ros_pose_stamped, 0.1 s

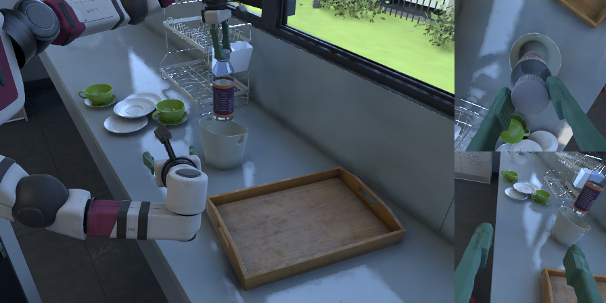R 427 130 304, -49 82 -30, 86 51 -1, 85. L 425 564 393, 14 -2 -99, -13 -99 0, 39. Camera 727 -534 794, -21 81 -55, 97 26 1
right_pose: {position: {x: 0.4273, y: 0.1296, z: 0.3039}, orientation: {x: -0.401, y: -0.700, z: -0.290, w: 0.515}}
right_gripper: {position: 0.0850}
left_pose: {position: {x: 0.4253, y: 0.5638, z: 0.3930}, orientation: {x: 0.995, y: -0.067, z: 0.070, w: 0.003}}
left_gripper: {position: 0.0386}

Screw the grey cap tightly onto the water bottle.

right_pose: {position: {x: 0.4268, y: 0.1287, z: 0.2977}, orientation: {x: -0.401, y: -0.700, z: -0.291, w: 0.515}}
left_pose: {position: {x: 0.4248, y: 0.5629, z: 0.3887}, orientation: {x: 0.995, y: -0.068, z: 0.070, w: 0.003}}
left_gripper: {position: 0.0293}
